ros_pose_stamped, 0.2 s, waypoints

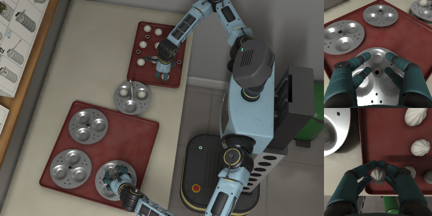R 399 -253 790, 9 0 -100, 1 -100 0, 0, tips 19 -8 131, 19 5 131, -19 23 131, -19 -22 131. L 524 266 817, 48 -57 -67, -77 -64 0, 29, tips 19 22 131, 19 -23 131, -19 -23 131, -19 23 131. Base. Camera 305 699 2390, 4 -44 -90, -99 -14 3
right_pose: {position: {x: 0.3994, y: -0.2534, z: 0.7901}, orientation: {x: -0.999, y: -0.004, z: -0.043, w: 0.001}}
right_gripper: {position: 0.0000}
right_thumb: {thumb_x: 0.0186, thumb_y: -0.0079, thumb_z: 0.1308}
right_index: {index_x: 0.0186, index_y: 0.0050, index_z: 0.1309}
right_middle: {middle_x: -0.0186, middle_y: 0.0233, middle_z: 0.1307}
right_ring: {ring_x: -0.0186, ring_y: -0.0223, ring_z: 0.1310}
left_pose: {position: {x: 0.5238, y: 0.2659, z: 0.8167}, orientation: {x: 0.827, y: -0.386, z: 0.368, w: 0.174}}
left_gripper: {position: 0.0288}
left_thumb: {thumb_x: 0.0186, thumb_y: 0.0224, thumb_z: 0.1312}
left_index: {index_x: 0.0186, index_y: -0.0226, index_z: 0.1310}
left_middle: {middle_x: -0.0186, middle_y: -0.0231, middle_z: 0.1314}
left_ring: {ring_x: -0.0186, ring_y: 0.0231, ring_z: 0.1314}
base: {forward: 0.0000, left: 0.0000, turn_left: 0.000}

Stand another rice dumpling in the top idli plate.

right_pose: {position: {x: 0.4052, y: -0.1516, z: 0.8201}, orientation: {x: -0.965, y: -0.259, z: -0.042, w: 0.011}}
right_thumb: {thumb_x: 0.0186, thumb_y: -0.0059, thumb_z: 0.1308}
right_index: {index_x: 0.0186, index_y: 0.0012, index_z: 0.1292}
right_middle: {middle_x: -0.0186, middle_y: 0.0198, middle_z: 0.1299}
right_ring: {ring_x: -0.0186, ring_y: -0.0187, ring_z: 0.1302}
left_pose: {position: {x: 0.5231, y: 0.2659, z: 0.8165}, orientation: {x: 0.827, y: -0.386, z: 0.369, w: 0.174}}
left_gripper: {position: 0.0278}
left_thumb: {thumb_x: 0.0186, thumb_y: 0.0221, thumb_z: 0.1313}
left_index: {index_x: 0.0186, index_y: -0.0221, index_z: 0.1311}
left_middle: {middle_x: -0.0186, middle_y: -0.0221, middle_z: 0.1314}
left_ring: {ring_x: -0.0186, ring_y: 0.0234, ring_z: 0.1314}
base: {forward: 0.0005, left: 0.0001, turn_left: -0.001}
